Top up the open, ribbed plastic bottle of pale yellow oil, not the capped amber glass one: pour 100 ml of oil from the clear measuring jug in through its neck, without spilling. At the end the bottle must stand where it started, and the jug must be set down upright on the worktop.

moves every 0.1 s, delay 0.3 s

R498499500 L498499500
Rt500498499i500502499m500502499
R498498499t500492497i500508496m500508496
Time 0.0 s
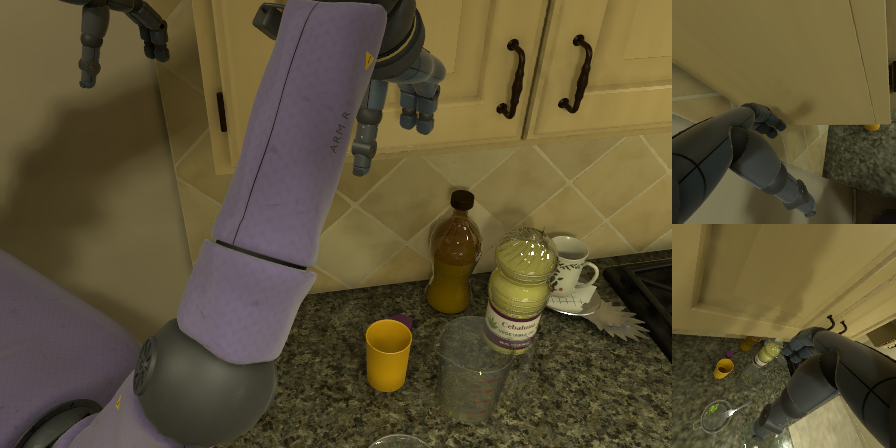C537 R513571378500600500556500583083t517489604i526592607m507592607e477584319 L437572424500600500442500418083t517511604i526408607m507408607e369580415

Rt499486492i500515491m500513492
Rt500484488i500517488m500516489 L497499499
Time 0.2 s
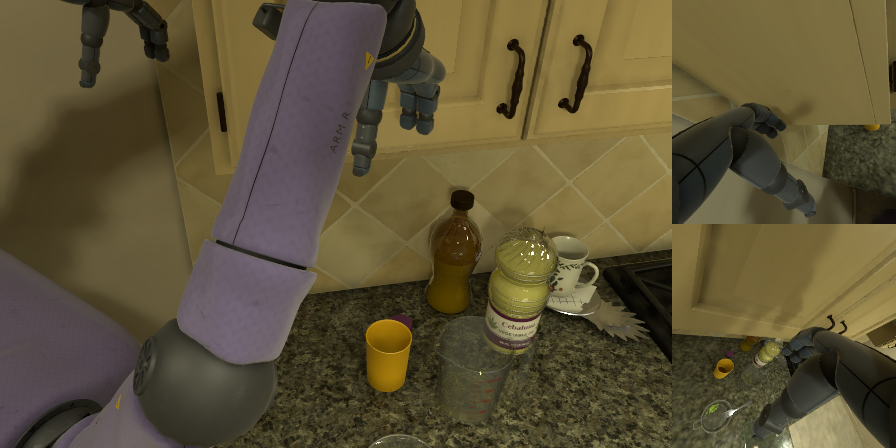C537 R513572378499600500556500583083t517489604i526592607m507592607e477584319 L437571425500600500442500418083t517511604i526408607m507408607e370580415

Rt499487489i500514489m500512491
Ri500508493m500508493
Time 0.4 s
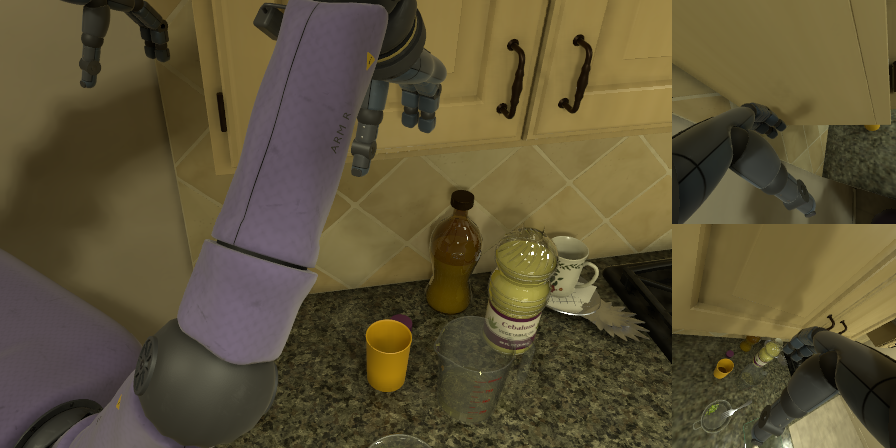C537 R513571378499600500556500583083t517485602i526597604m507597604e477584319 L438571425500600500443500418083t517511604i526408607m507408607e370580415

Rt501497497
hold
